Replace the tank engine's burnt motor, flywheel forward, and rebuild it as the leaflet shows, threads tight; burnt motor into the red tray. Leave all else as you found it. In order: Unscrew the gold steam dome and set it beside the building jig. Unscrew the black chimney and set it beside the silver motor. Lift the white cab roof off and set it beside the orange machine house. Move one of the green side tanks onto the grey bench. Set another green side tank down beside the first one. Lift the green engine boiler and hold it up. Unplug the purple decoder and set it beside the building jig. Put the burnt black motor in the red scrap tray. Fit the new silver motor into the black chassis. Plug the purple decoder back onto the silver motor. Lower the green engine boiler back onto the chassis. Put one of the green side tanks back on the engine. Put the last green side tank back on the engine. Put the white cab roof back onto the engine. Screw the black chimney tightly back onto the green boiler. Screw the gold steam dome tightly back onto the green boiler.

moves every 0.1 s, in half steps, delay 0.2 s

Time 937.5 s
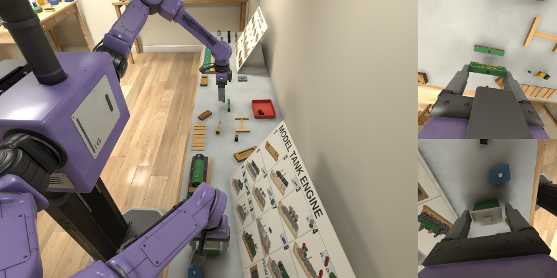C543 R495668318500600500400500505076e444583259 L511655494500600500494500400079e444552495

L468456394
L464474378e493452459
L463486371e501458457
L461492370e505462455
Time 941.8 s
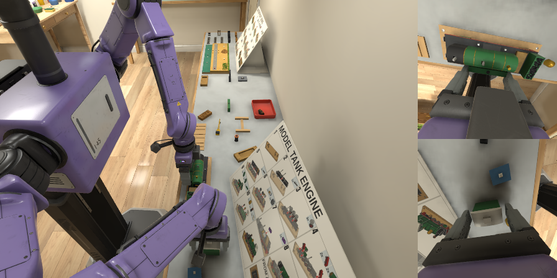C543 R495668318500600500400500505076e444583259 L477661377500600500493500400079e456535417

L500500500
hold
hold
hold
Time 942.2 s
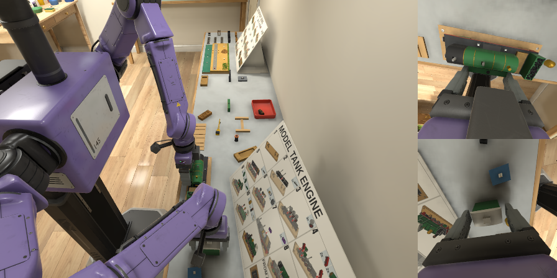C543 R495668318500600500400500505076e444583259 L477661377500600500493500400079e455535417

hold
hold
L500500500500500500515
hold
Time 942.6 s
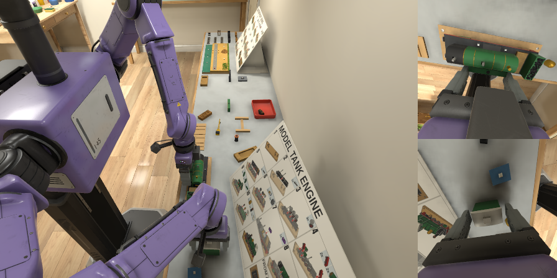C543 R495668318500600500400500505076e444583259 L477661377500600500493500400079e456535417

hold
hold
L499486502
L499464502
L501436505
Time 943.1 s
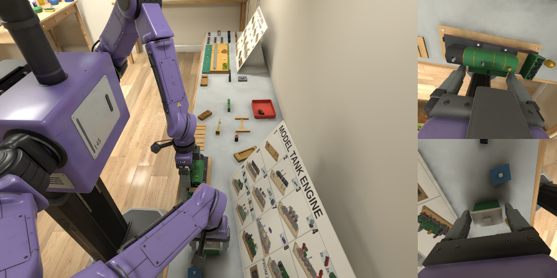C543 R495668318500600500400500505076e444583259 L477661377500600500493500400094e456535417

L503414511
L512414535
L528434571
L543464607
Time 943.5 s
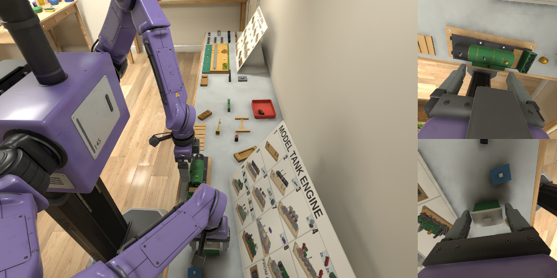C543 R495668318500600500400500505076e444583259 L477653378500600500493500400094e452531422

L553490634e504494601
L556504645e509504602
L557510650e509510602
L557512650e505514597
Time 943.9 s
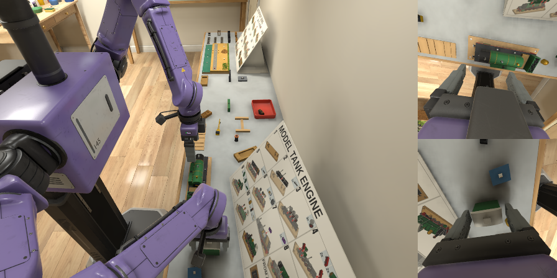C543 R495668318500600500400500505076e444583259 L484644393500600499493499400094e450526438

L556512652e501520595
L556512652e498524593
L558512653e495528589
L559512651e495532585
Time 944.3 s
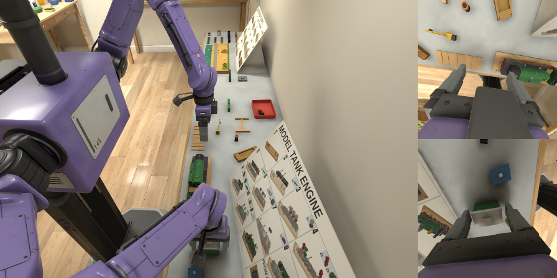C543 R495668318500600500400500505076e444583259 L493646418500600499493499400094e451529456

L559512651e494538579
L559512651e493542577
L558512653503498499500e496546571
L558512653e499548566
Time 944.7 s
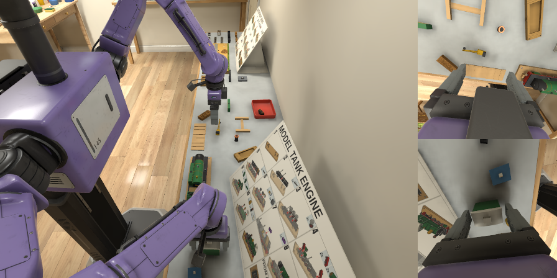C543 R495668318500600500400500505076e444583259 L503647443500600499493499400094e450534471

L558512653e502552561
L559516651e506558554
L557524646e513562546
L549540624e521564535
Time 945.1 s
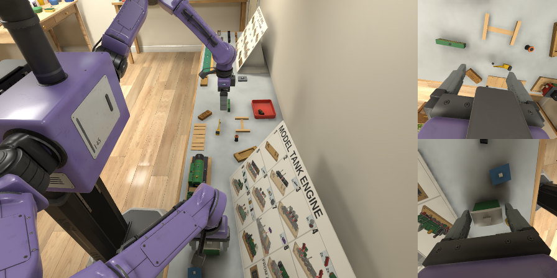C543 R495668318500600500400500505076e444583259 L515649471500600499494499400094e449545486

L534564593
L520576558
L511576529
L506556510
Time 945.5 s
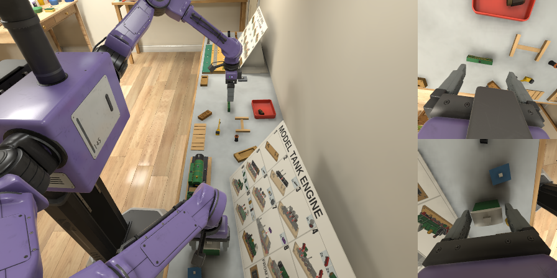C543 R495668318500600500400500505076e444583259 L522655489499600499494499400094e452553491

L502534504
hold
hold
hold
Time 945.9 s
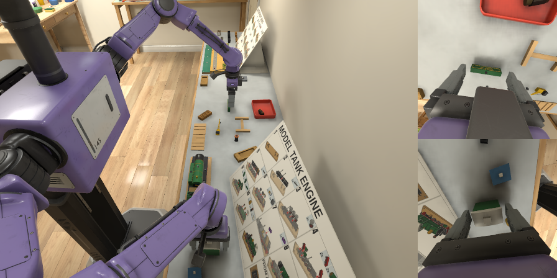C543 R495668318500600500400500505076e444583259 L523666493499600500494500400094e457559491

hold
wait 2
L498514499
L498526499
L498536499
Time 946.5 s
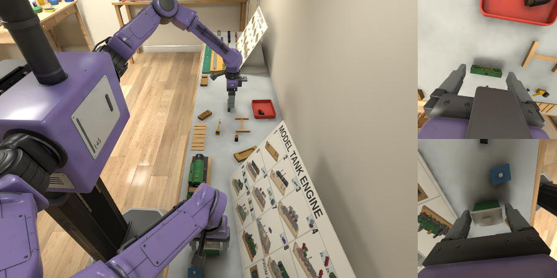C543 R495668318500600500400500505076e444583259 L523667493500600500494500400094e457560491

L500532500
L499522502
L500510500
hold
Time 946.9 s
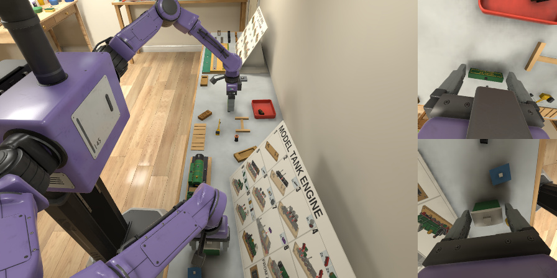C543 R495668318500600500400500505076e444583259 L523672493500600500494500400094e459562491

L500500500
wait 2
L500500500500500500460
L500500500500500500460
L500500500500500500460
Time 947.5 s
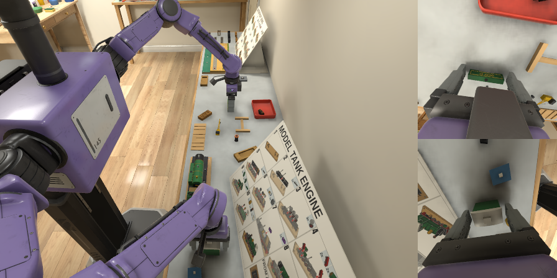C543 R495668318500600500400500505076e444583259 L523673493500600500494500400094e459563491

L500500500500500500490
L500490500500500500490
L500476500500500500490
L500450500e478476506
L498426499e469464505
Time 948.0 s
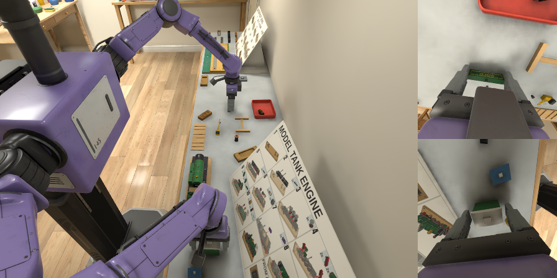C543 R495668318500600500400500505076e444583259 L523673493500600500494500400079e459563490

L499404497e463454504
L498394496e462448499
L494398478e465448494
L488414449
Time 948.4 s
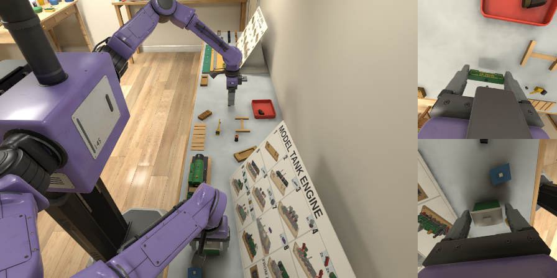C543 R495668318500600500400500505076e444583259 L523662493500600500494500400079e455557491

L480438415
L474460388
L470478375e497454457
L468488371e502460455
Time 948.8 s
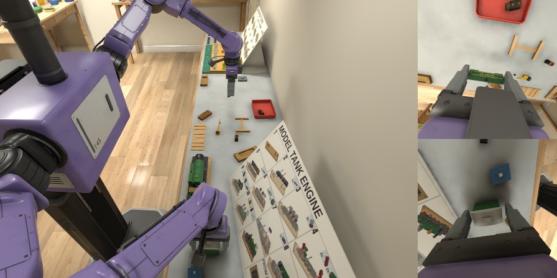C543 R495668318500600500400500505076e444583259 L521647486501600500494500400079e449548489

L469490369e507462451
L468492371e510464446
L467492368e511466440
L467492368e512470438
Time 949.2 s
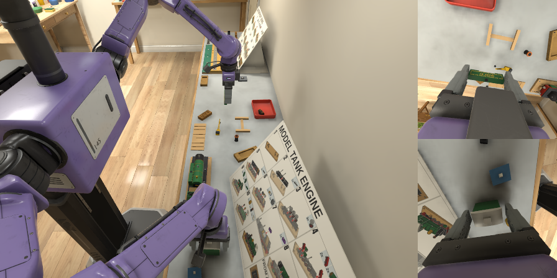C543 R495668318500600500400500505076e444583259 L516643465500600501494501400079e449540481

L468492367e514472434
L469492369
L469492369
L469492369
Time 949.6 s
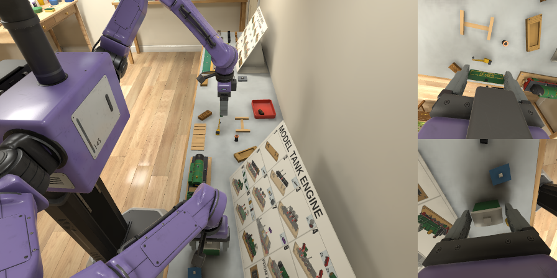C543 R495668318500600500400500505076e444583259 L511642443500600501494501400079e451534470

L467492368499502502500
L467494368e513492425
L469492369e510496425
L469492369e509498424
